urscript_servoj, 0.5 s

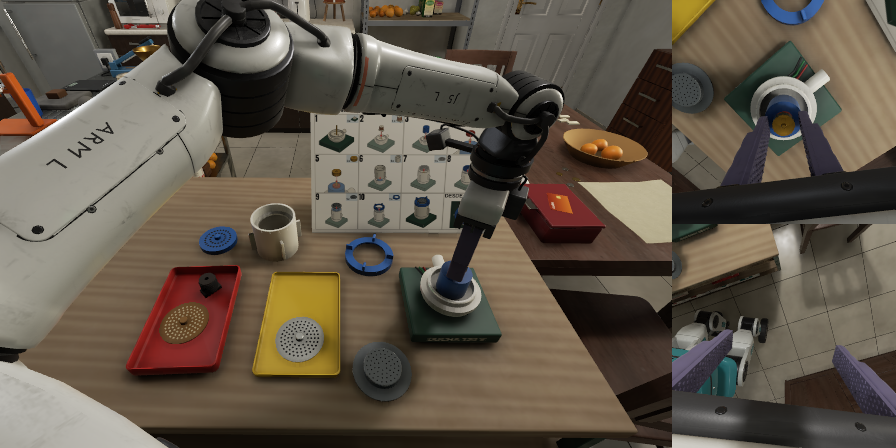R joints 7 137 24 105 -35 101 -152, 301 -322 403, 0 0 -100, 0 -100 0, 128. L joints 107 2 -116 61 -62 77 138, 545 12 124, 0 0 -100, 100 -7 0, 38. Torso joints 371. Base. Head 27 41. Camera 145 38 508, 67 34 -66, 45 -89 0
servoj([0.1304, 2.3890, 0.4136, 1.8277, -0.6179, 1.7667, -2.6563]) # right
rq_move(0) # right
servoj([1.8725, 0.0324, -2.0307, 1.0660, -1.0809, 1.3479, 2.4034]) # left
rq_move(180) # left
set_torso([0.371])
set_base([0.000, 0.000, 0.0000])
set_head([0.4700, 0.7143])

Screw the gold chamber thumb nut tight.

servoj([1.8643, 0.0366, -2.0162, 1.0673, -1.0962, 1.3550, 2.2849]) # left
rq_move(255) # left
